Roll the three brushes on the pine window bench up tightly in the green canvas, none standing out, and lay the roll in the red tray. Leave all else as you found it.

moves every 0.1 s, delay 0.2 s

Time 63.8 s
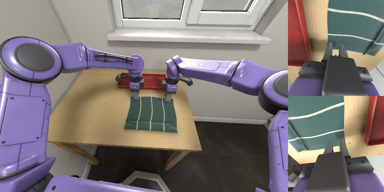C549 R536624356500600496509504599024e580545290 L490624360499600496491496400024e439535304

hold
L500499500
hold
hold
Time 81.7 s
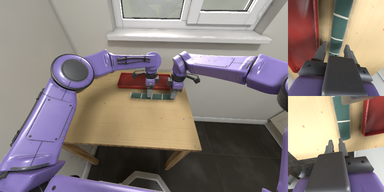C549 R546616350499600501509499600020e590536282 L511623365500600500491499400058e453546309

R518492485
L500500500
hold
hold
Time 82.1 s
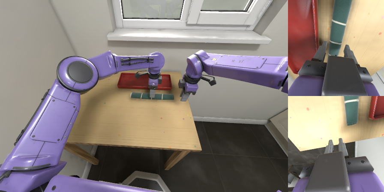C548 R554612343499600501509499600020e597533275 L513623365500600500491500400058e454547309

hold
L499500500 B500500499
R501499499 L498500500 B500500497
R502499499 L497500500 B500500495
R504499498500501500500 L496500500500499500500 B500500493
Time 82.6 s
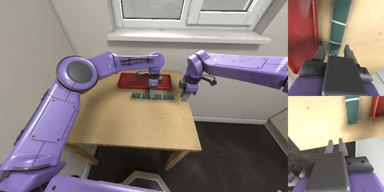C549 R554612343500600500509500600020e597533275 L513623364500600500491500400058e454546309

R505500498 L495500500 B500500491
R506500497500502500500 L493499501500498500500 B500500488
R505500498 L491499501 B500500487
R505500498 L488499501500498500500 B500500485
